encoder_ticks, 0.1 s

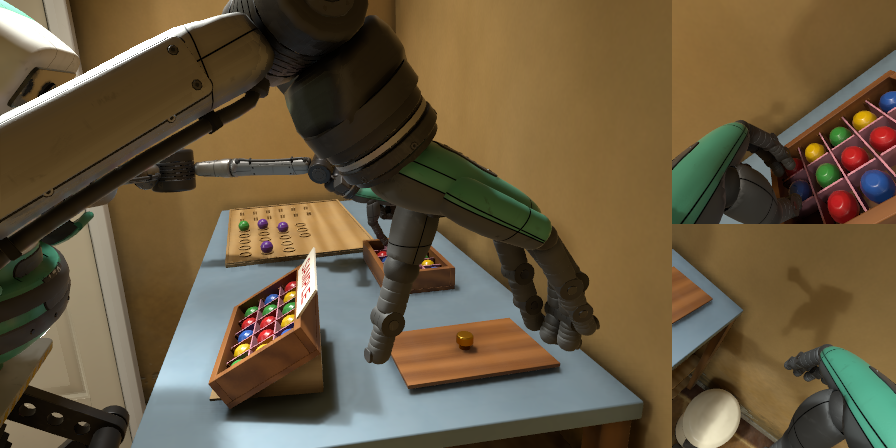R joints 114 82 -75 108 -97 81 -154, 519 -377 216, 0 0 -100, 100 0 0, 96, tips 15 -12 123, 21 106 124, 4 106 125, -13 107 122, -28 104 102. L joints 93 55 -81 80 63 -43 28, 717 306 56, 23 -3 -97, -97 9 -24, 25, tips 14 -27 125, 24 -67 126, 6 -68 126, -10 -42 57, -22 -42 52. Torso joints 170. Base. Camera 379 -637 377, 21 94 -28, 97 -23 -5
3349,2979,1192,3273,950,2972,294,96,15,-12,123,21,106,124,4,106,125,-13,107,122,-28,104,102,3108,2679,1126,2963,2765,1558,2372,25,14,-27,125,24,-67,126,6,-68,126,-10,-42,57,-22,-42,52,170,0,0,2048

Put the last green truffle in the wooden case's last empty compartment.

3350,2980,1192,3273,950,2972,294,96,15,-12,123,21,106,124,4,106,125,-13,107,122,-28,104,102,3120,2684,1134,2971,2771,1539,2371,35,14,-21,125,24,-73,126,6,-73,126,-10,-42,59,-22,-41,54,170,0,0,2048
